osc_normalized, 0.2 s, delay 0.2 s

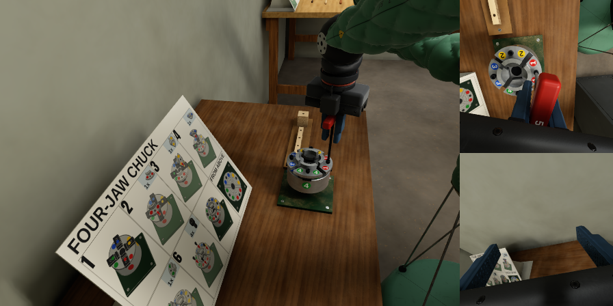R 552 -456 1307, 94 16 -30, 4 -93 -37, 110. L 531 -37 1000, -2 0 -100, -84 55 1, 15. Camera 711 543 1416, 6 -79 -61, -100 -2 -8

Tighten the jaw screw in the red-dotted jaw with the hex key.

[-0.014, -0.012, 0.002, 0.000, 0.000, 0.000, -1.00, -0.012, -0.009, 0.002, -0.002, -0.008, 0.180, 0.99]
